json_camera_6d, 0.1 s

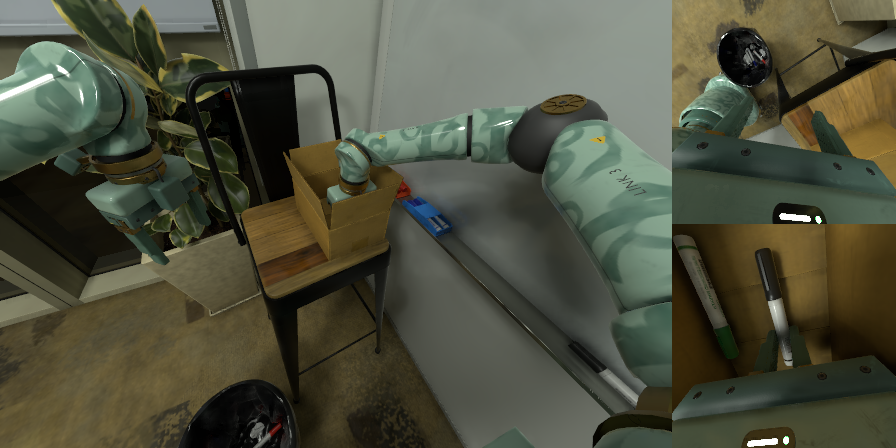R 32 -6 610, -5 66 75, 88 -32 34, 17. L -257 21 376, 0 73 68, 31 -65 69, 82. Base. Head -21 43. Camera 1203, 0 -73 -68
{"right": {"position": [0.032, -0.006, 0.610], "rotation": [-0.464, -0.682, 0.566, 0.884, -0.317, 0.343], "gripper": 0.017}, "left": {"position": [-0.257, 0.021, 0.376], "rotation": [-0.950, -0.212, 0.230, 0.313, -0.648, 0.694], "gripper": 0.082}, "base": [0.000, 0.000, 0.000], "head": [-0.358, 0.750]}

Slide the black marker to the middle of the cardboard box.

{"right": {"position": [0.034, -0.003, 0.611], "rotation": [-0.464, -0.679, 0.568, 0.884, -0.317, 0.344], "gripper": 0.030}, "left": {"position": [-0.257, 0.021, 0.376], "rotation": [-0.950, -0.213, 0.230, 0.313, -0.648, 0.694], "gripper": 0.082}, "base": [0.000, 0.000, 0.000], "head": [-0.357, 0.750]}
